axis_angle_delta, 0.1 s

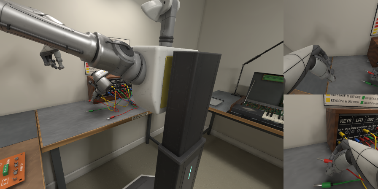R 585 172 68, 31 44 -85, 81 -58 0, 0, tips 18 38 122, 19 62 123, 7 47 73, -11 44 66. L 499 375 335, 12 -23 -97, -89 -46 0, 5, tips 17 -35 122, 18 -66 124, 7 -47 80, -11 -43 71. Base. Camera -347 495 451, 70 -64 -32, -65 -75 6

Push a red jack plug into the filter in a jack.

right position: -1.7 -1.9 4.9; rotation: -0.26 -0.21 -0.94 2.1; gripper: 0.0; thumb: 0.2 1.9 -0.8; index: 0.4 -1.8 -1.0; middle: 0.0 0.0 -0.3; ring: 0.0 0.1 -0.2
left position: 0.0 0.0 0.0; gripper: 0.5; thumb: 0.0 0.0 0.0; index: 0.0 0.0 0.0; middle: 0.0 0.0 0.0; ring: 0.0 0.0 0.0
base: 0.0 0.0 0.0
